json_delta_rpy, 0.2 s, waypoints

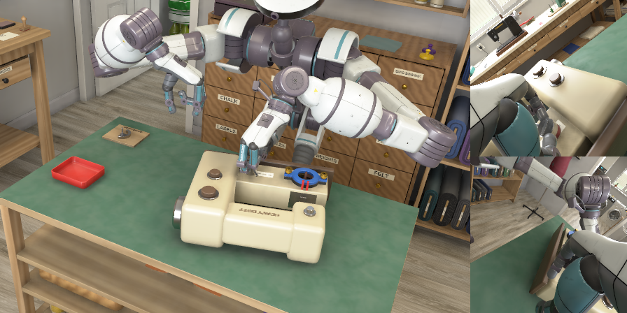R 690 -91 212, 0 0 -100, -27 96 0, 26, tips 21 26 153, 22 90 154, 9 54 93. L 729 143 114, 2 0 -100, -99 13 -2, 13, tips 26 -34 133, 26 -80 135, 8 -56 79. Base. Camera 1873 537 874, -80 -31 -52, -41 91 8

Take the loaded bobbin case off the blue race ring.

{"right": {"position": {"x": 0.1, "y": 0.4, "z": 0.0}, "rotation": {"roll": -0.2, "pitch": -0.1, "yaw": -0.5}, "thumb": {"thumb_x": 0.0, "thumb_y": -0.2, "thumb_z": 0.0}, "index": {"index_x": -0.3, "index_y": -0.7, "index_z": 0.1}, "middle": {"middle_x": -0.1, "middle_y": 0.0, "middle_z": 0.8}}, "left": {"position": {"x": 0.2, "y": -0.3, "z": -0.7}, "rotation": {"roll": 0.0, "pitch": 0.0, "yaw": -0.6}, "grip": 0.00, "thumb": {"thumb_x": 0.0, "thumb_y": -4.0, "thumb_z": -1.0}, "index": {"index_x": 1.0, "index_y": 5.0, "index_z": -1.0}, "middle": {"middle_x": 0.0, "middle_y": 0.9, "middle_z": -0.1}}, "base": {"forward": -0.1, "left": 0.0, "turn_left": 0.0}}
